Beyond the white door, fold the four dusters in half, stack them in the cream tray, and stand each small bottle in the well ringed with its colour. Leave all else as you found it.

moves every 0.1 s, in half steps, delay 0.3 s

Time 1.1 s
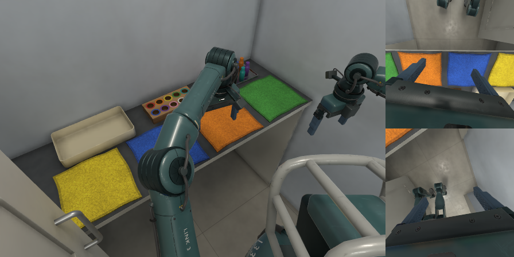C548 R600643380500600499593500538110e657602333 L514635380500600500407500463110e484595312

hold
R500500500500502500500 L500500500500496500500
R502500501500506500497 L502500501500492500497
R502498501500510500500 L504498500500486500500
R504498502500514500500 L504498500500478500500
R504498500500518500500 L504498500500472500500
R506498501500522500495 L507496499500466500495
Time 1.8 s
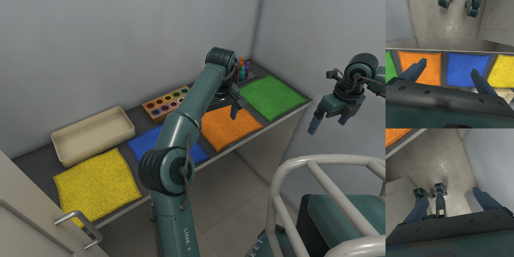C548 R601643380500600499594500535107e657602333 L514635380500600500409500459107e485595312

R506498501500524500500 L509496500500464500500
R506498501500524500500 L509496500500464500500
R506498501500524500500 L507498499500462500500
R506498501500526500495 L507496499500462500495
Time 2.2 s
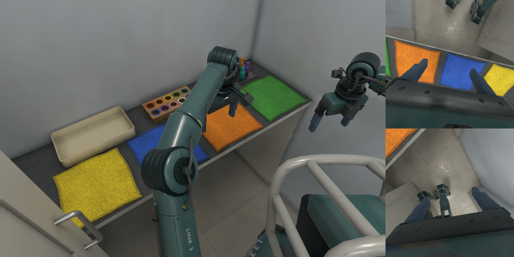C548 R602642381500600499597500523102e657601332 L515635380500600500418500443102e486594312

R505498503500526500500 L509496500500462500500e516492494
R505500503500524500500 L509496500500462500500e516492494
R508500502500524500497 L509496500500462500497e513494495
R506498501500524500495 L507498499500464500495e511496496
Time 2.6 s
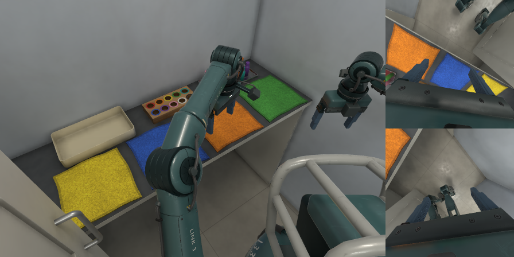C548 R603642381500600499600500502097e657600331 L517634379500600499440500420097e488594312

R506498501500524500500 L507498499500464500500
R506498501500524500497 L507498499500462500497e501504503
R505498503500526500500 L509496500500462500500
R505498503500526500500 L507496499500462500500
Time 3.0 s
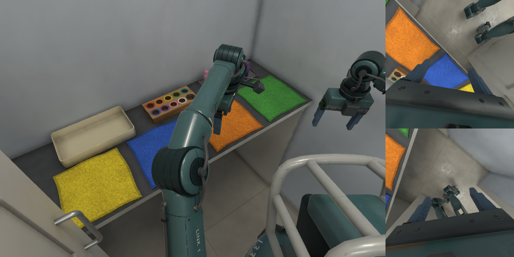C548 R604641381500600499599500486092e657599330 L519633379500600500462500408092e491592311

R506498501500524500500 L509496500500464500500
R506498501500524500495 L509496500500464500495e501502503
R505498503500524500500 L507498499500462500500e498504504
R505498503500524500497 L506498501500462500497
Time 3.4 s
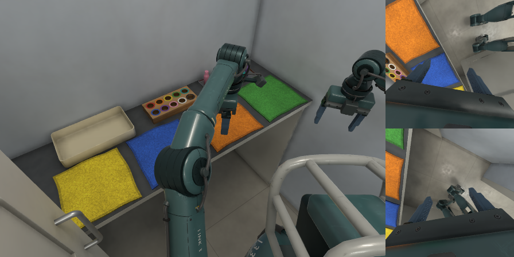C548 R606641382500600499594500465089e657599328 L521632379500600499493499400089e493593311

R506498501500524500500 L509496500500462500500
R508498502500526500500 L509496500500462500500
R506498501501526498500 L507498499500464500500
R506498501501524498495 L507496499502464501495e501500503
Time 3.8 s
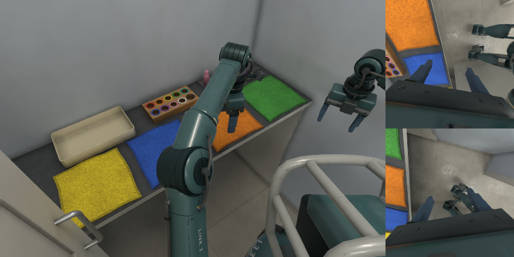C548 R607641382500600499586500449081e657598327 L522632379500600500521499402081e494593312

R506498501500524500500 L509496500502462501500
R505498503500524500500 L509498500500462500500
R505498503500524500500 L509498500500462500500
R506498501500524500495 L507496499500462500495
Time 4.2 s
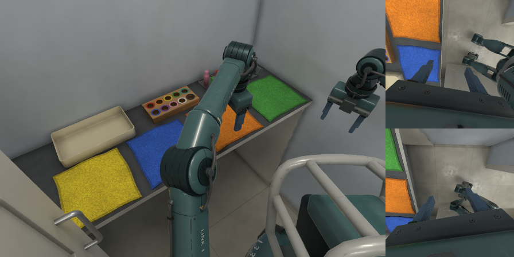C548 R609640382500600500575500433076e656596325 L524631379500600500548500412076e495593312

R506498501502524501500 L507496499500464500500e500504504
R506498501502524501497 L509496500500464500497
R506500501500524500500 L506496501501462498500
R506498501500526500500 L509498500500462500500
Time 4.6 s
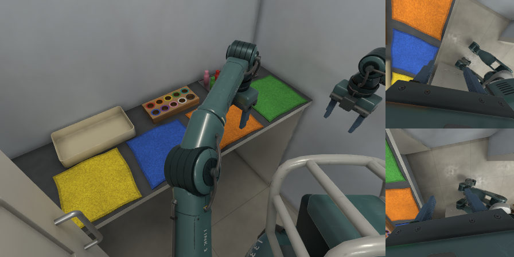C548 R610640382500600500561500421071e656595324 L526630379500600500571500429071e497593312

R505498503500526500500 L509498500500464500500
R507498503500524500495 L509496500500464500495
R506498501500524500500 L507496499500462500500e503502503
R506498501500524500500 L507498499500462500500
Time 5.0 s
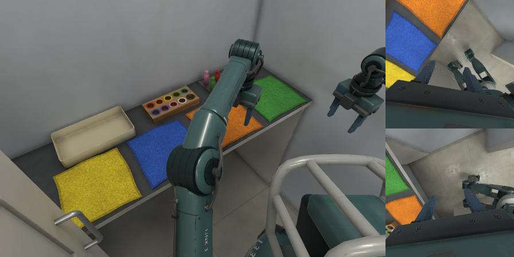C548 R611639383500600500545500411068e655594322 L528630379500600500588500452068e498593312

R505498503500522500500 L507498499500466500500
R505498503500520500500 L507498499500472500500
R504500500500516500500e502504501 L504498500500478500500
R503500499500510500497 L503498499500484500497
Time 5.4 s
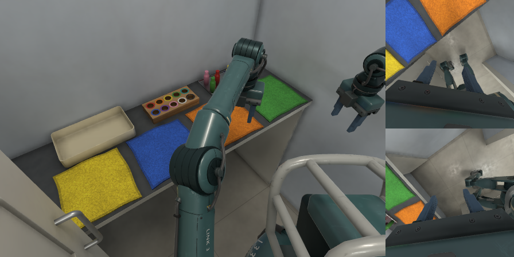C548 R613639383500600500528500404063e654593321 L529629379500600500598500478063e499593313

R502500501500506500500e506508505 L502498501500490500500
hold
hold
L500502500500500500500
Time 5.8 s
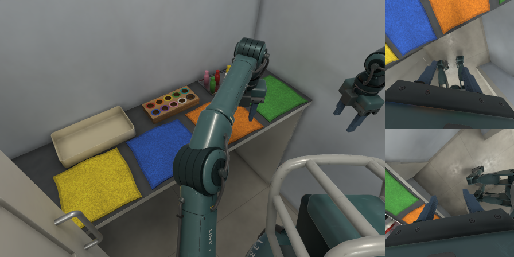C548 R614639383500600500518500402060e654593321 L530629378500600500600500493060e501594312

hold
hold
L500498500
hold
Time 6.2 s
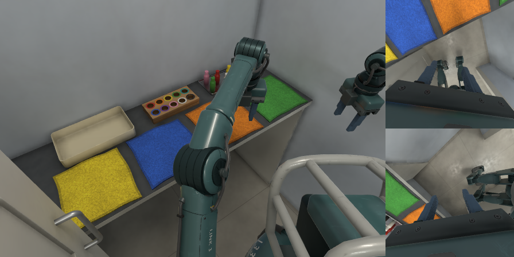C548 R614639383500600500517500401060e655593321 L530629378500600500600500494060e501594313

R504500500499502502500
R512502499500506504500
R518506499502510505500
R524510500501512507500
R530514501499516511500e534534494
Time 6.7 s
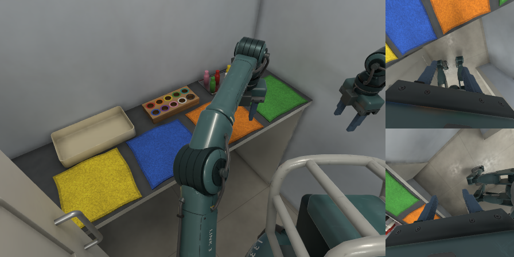C548 R614639383500600500517500401060e655594321 L530628378500600500600500494060e501594313

R533518500500518513500e543544493
R533524500500520515500e543550493
R530530501497520516500e542558495
R528540502495522520500e542566500
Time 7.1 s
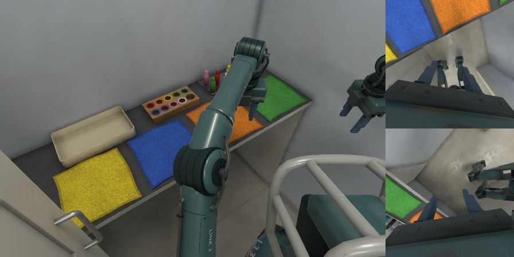C548 R619641383494600501507501400060e661598319 L530628378500600500600500494060e501594313

R520546505494522522500e540574503
R508550506493520521500e536582512
R495554506491516520500e530588520
R480556511490514522500e521588525
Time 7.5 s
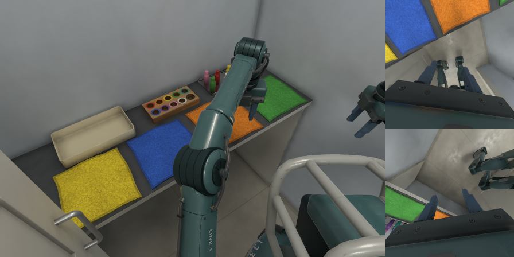C548 R625647383481598501492499400060e670611318 L530629379500600500600500494060e501594312

R463556514490510522500e511594538
R445552514489506519500e501594551
R431546517490500517500e490580559
R422536517491494516500e478570562
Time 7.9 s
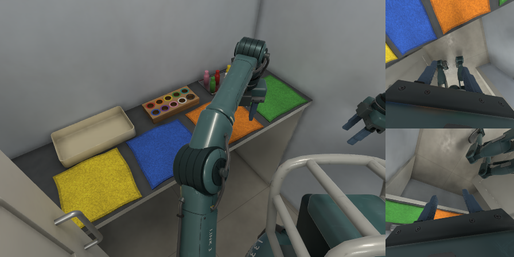C548 R624659385465594498480491403060e677630322 L531628378500600500600500494060e501594312

R415528518493490515500e468556565 Le501500498
R413518517496486514500e464540565
R414508515499482511500e460522563
R417504513501478507500e461508557
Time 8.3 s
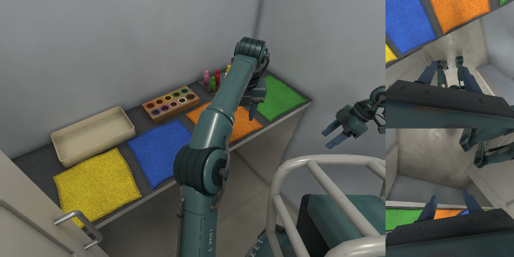C548 R610669388452587491481480404060e674648334 L530628378500600500600500494060e501594312

R422498512502478505500e456496557
R425494510504478502500e455484554
R430492509506478501500e455476550
R435488507508480497500e458470544
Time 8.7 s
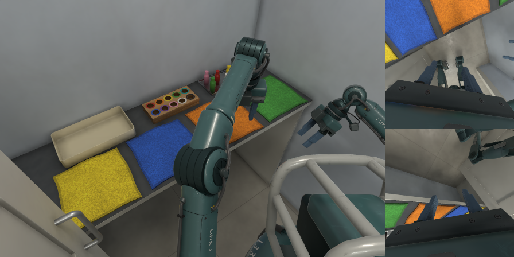C548 R591671391447583483496478403060e666654348 L530628378500600500600500494060e501593312

R439488507509482495500e456462537 Le492502503
R447488506510482492500e460454530
R455486508511484490500e462454524
R461484508513488491500e461454522
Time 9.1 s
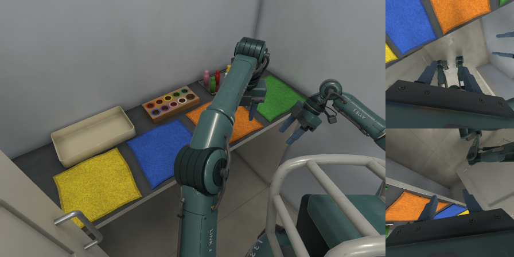C548 R576670393451584478512481403060e656649359 L531628378500600500600500494060e501593312

R468486507514490489500e467450514
R474486508512490488500e469452510
R480484511512492488500e471454506
R484486510511494490500e475454502
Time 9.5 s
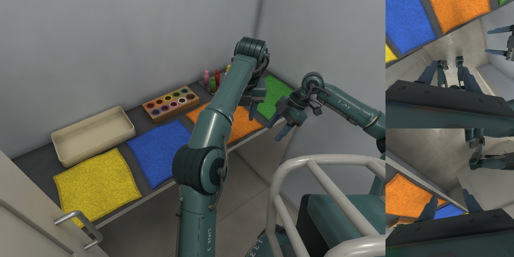C548 R567667395458588479522487403060e647639365 L531628378500600500600500494060e500594313

R489486510510496492500e480462500
R492486507510498492500e483468499
R497490507508498493500e486472498
R497490507507498494500e488476497
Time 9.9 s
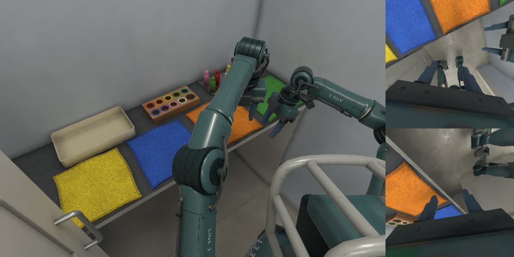C548 R561664397469594486528495404060e640629366 L530629378500600500600500494060e500594313

R497492505504500495500e493484497
R499496502503500497500e496492498
hold
hold
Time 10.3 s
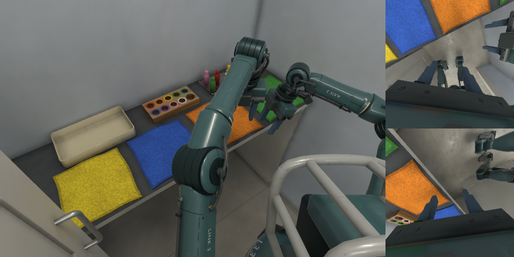C548 R560662399474596491529499404060e637622366 L530628378500600500600500494060e500594313

hold
hold
B501498502
B503493505
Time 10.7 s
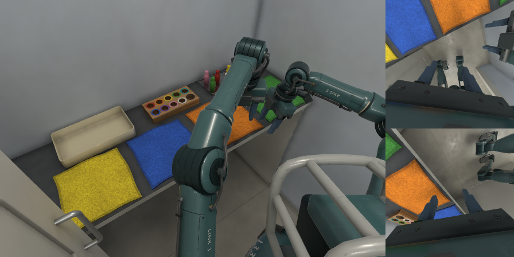C548 R560661399475597493529500404060e637621365 L530628378500600500600500494060e500594313

B506488509
B509483513
B512478517
B514474521
B516471523
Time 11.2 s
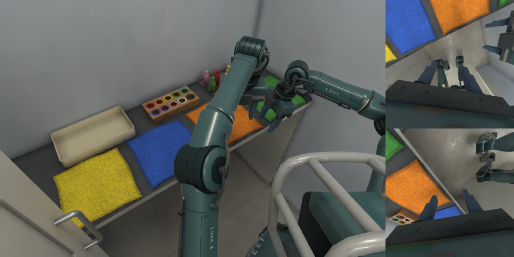C548 R560661401475597492530500405060e638621369 L531628380500600500600500496060e502594314

B517468525
B518466527
B519465529
B520464529
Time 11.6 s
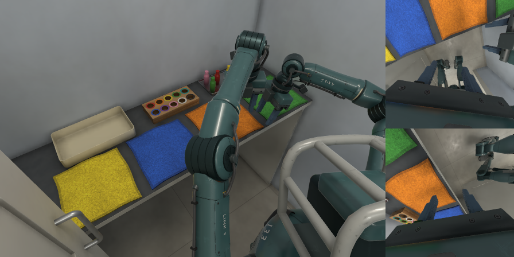C548 R560661409476597491535500406060e639621383 L532628387500600500600500501060e507594320

B520464529
B519464528
B518466527
B517468525
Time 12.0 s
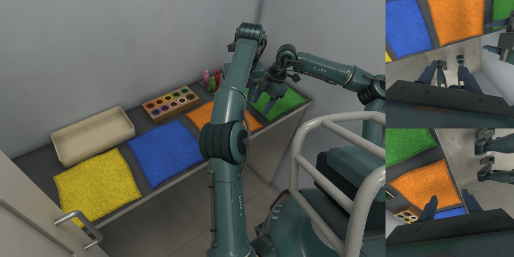C548 R558661424477597489544500410060e640621403 L533628399500600500599500510060e513594329

B516472523
B514475520
B511479516
B508483513
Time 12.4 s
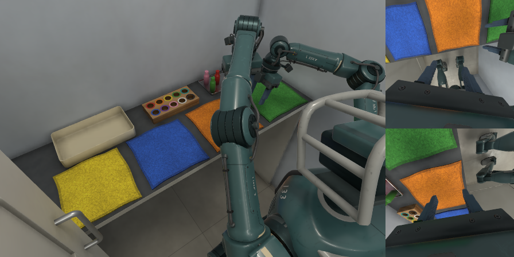C548 R556661437478597487551500414060e639621423 L533628410500600500598500518060e519594339

B506489509
B503494505
hold
hold
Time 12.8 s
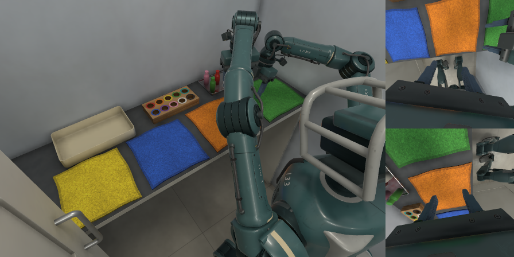C548 R555661445478597486555500417060e638621435 L532629416500600500597500523060e522594345

R500500500
hold
hold
hold
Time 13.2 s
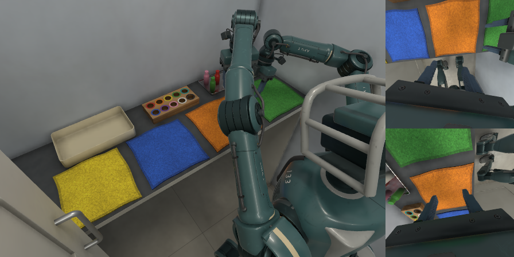C548 R554661446478597486556500417060e637621437 L532628418500600500597500524060e523594346

R500502500 L497504501500494500500
R499504502 L495510502501490503500
R499506502 L492518503501484503500
R498508504 L491522505501478503500
R497512503 L489528506503470503500e485504500
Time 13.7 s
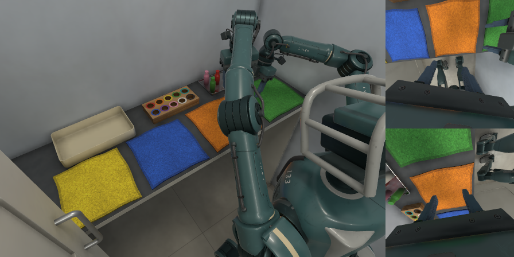C548 R554661446479597486556500417060e637622437 L532629418500600500597500526060e523594346

R497512503 L487532505502466505500e483504499
R497512503 L487534505502464505500e484506501
R497514505 L486534507502464505500e486506502
R497514505 L486534507502464505500e489506504
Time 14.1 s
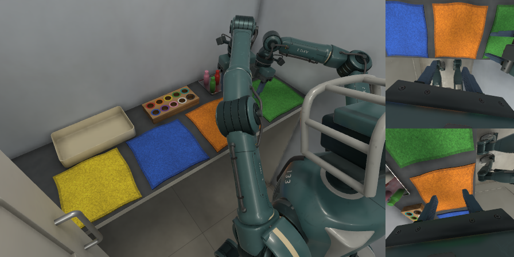C548 R554662447478597486556500417060e637622437 L530633419498600500592502538060e521594346

R497512503 L484536506502464505500e491508505
R497512503 L484536506502464505500e494508504
R497514503 L484534506502464505500e491510505
R497514505 L487532505502464505500e488514508
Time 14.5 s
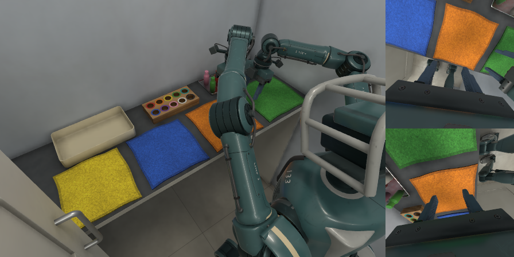C548 R553665448479597486556500417060e637623438 L527640420494600501579505562060e518595346

R497514505 L487534505502464505500e485518509
R497514505 L487534505504464506500e487518509
R497512503 L486534507504464506500e493516510
R497512503 L487534505502466505500e494516513
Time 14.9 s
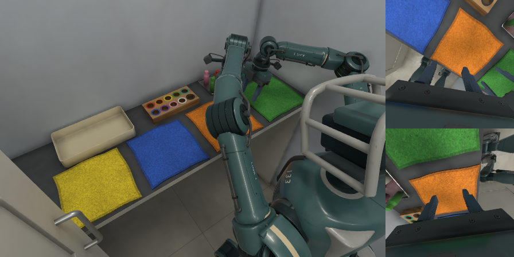C548 R552668448479597486556500417060e636624438 L524648421490599500559506581060e516598348

R498512504 L487534505502466505500e491518514
R498514504 L485534504502464505500e494518513
R498514504 L485534504502464505500e494520513
R496514505 L487534505502464505500e493524515
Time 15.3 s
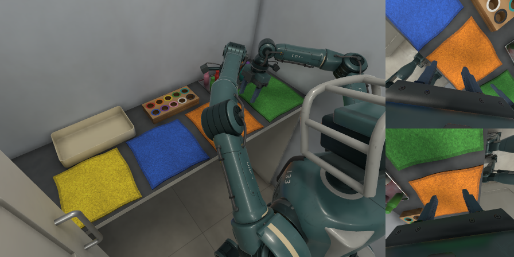C548 R552671449478597486556500417060e636625439 L520656423485599498531507595060e514602350

R496514505500500500497 L487536505502464505497e495524515
R497514503 L487534505502464505500e495524515
R497512503 L487534505502464505500e493526515
R496512505 L487534505502464505500e495526515
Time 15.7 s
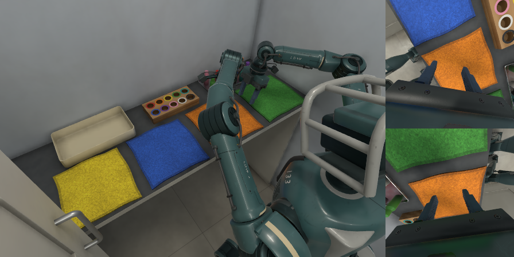C548 R551674450479597486556500417060e635627439 L517663424482598495504506600060e512606353

R497514505 L487534505502464505500e496528514
R498514504 L487534505504464506500e494528513
R498512504 L487534505502466505500e499528513
R496510505 L489530504502470505500e501524512
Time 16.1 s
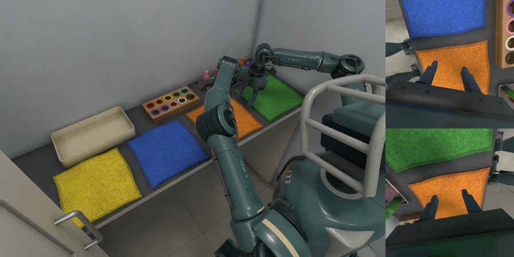C548 R550677451479597486556500417057e634627439 L515670424480598491480505598057e511612356

R497510503 L492524503502476505500e498522510
R499508502 L493518501501482503500e495518506
L495512502501486503500e496516505
R499502502 L497506501
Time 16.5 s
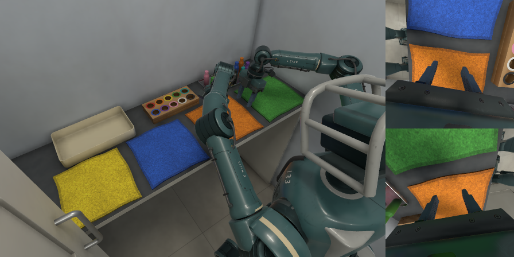C548 R550680452479597486556500417057e634629440 L512677426479597487455502589057e511618359

L500502500500498500500
L500500500
hold
hold
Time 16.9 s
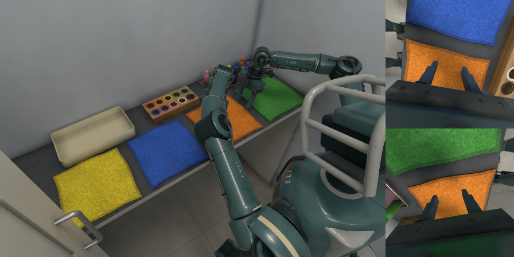C548 R550681452479597486556500417057e634629440 L510681426478597485444500583057e510621360

R499504497 L498504499
R499510497 L496508498
R497516497 L495512497
R495520497 L495516496
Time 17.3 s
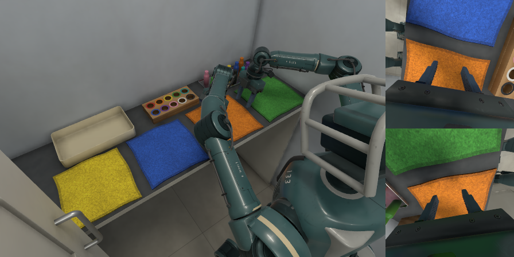C548 R549681452479597486556500417057e633629440 L510681426479597485444500583057e510621360

R494526495 L494520495
R494528495 L491522496
R494528495 L493522497
R495522496 L495518496
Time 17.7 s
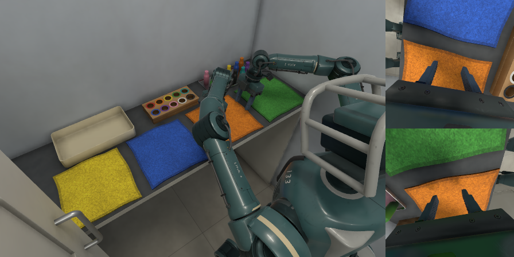C548 R549684452478597486556500417057e633630440 L510683425479597485444500583057e508622360

R497516497 L495514496
R498512499 L496510498
R498506499
hold
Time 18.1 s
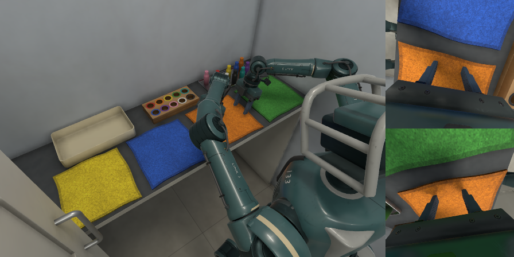C548 R547690450479597486556500417057e632632441 L508688424479597485444500583057e506623360

hold
hold
R500502500 L500502500
R500504500 L500504500
R500508500 L500506500
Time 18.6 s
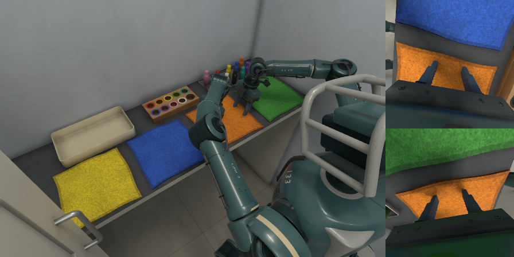C548 R547691450479597486556500417057e632633441 L508689424479597485444500583057e506623360

R500508500 L500506500
R500508500 L500506500
R500506500 L500506500
R502508501 L500506500
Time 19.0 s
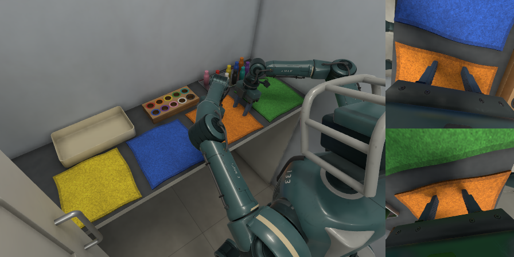C548 R547692450479597486556500417057e632633441 L508690424479597485444500583057e506624360

L500506500
R500508500 L500508500
L500508500
hold
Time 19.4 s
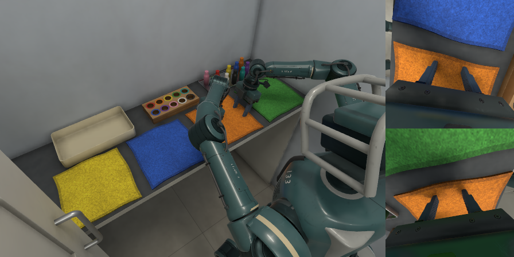C548 R547693450478597486556500417057e632634441 L508691424479597485444500583057e506624360

hold
R500508500498500499496 L500508500500500500496
hold
L500506500
hold
R499510502500500500494 L500506500498500499494
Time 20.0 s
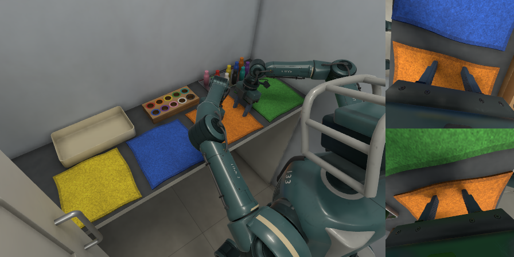C548 R547693450478597486556500417057e632634441 L508691424479597486443500582057e506624360

hold
R502508501
L499508502
R499508502501500498495 L499508502500502500495
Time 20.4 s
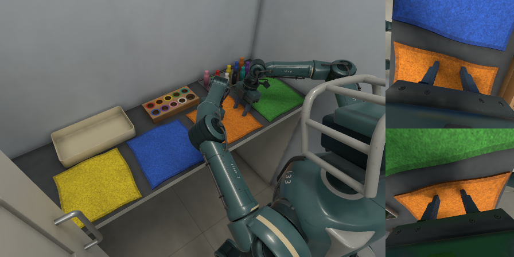C548 R547693450478596485556500417050e632634441 L508691424478597485443500582049e506624360

hold
L500506500
hold
R501508503500500500494 L500508500500500500494
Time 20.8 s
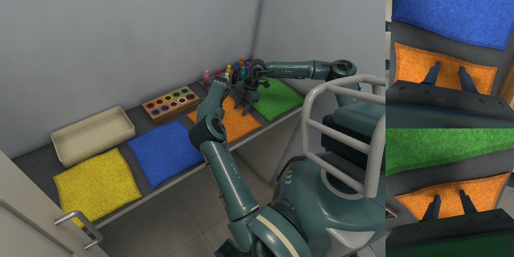C548 R547693450478597485556500417046e632634441 L508692424478597486444500583046e506625360

hold
hold
hold
R500510500498500499495 L497506501498500499495
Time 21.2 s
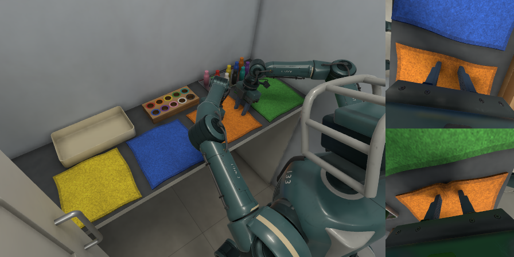C548 R547693450478597486556500417041e632634441 L508692424478597486444499583041e506624360

hold
hold
hold
R501508503500500500494 L500508500500500500494
hold
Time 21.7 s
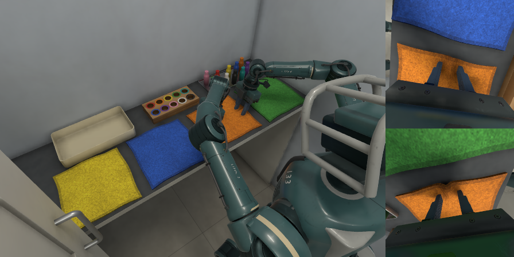C548 R547693450478596485556500417037e632634441 L508692424479597485444500583036e506625360

hold
R500510500501500498500
R500510500501500498494 L498506499500500500495
hold
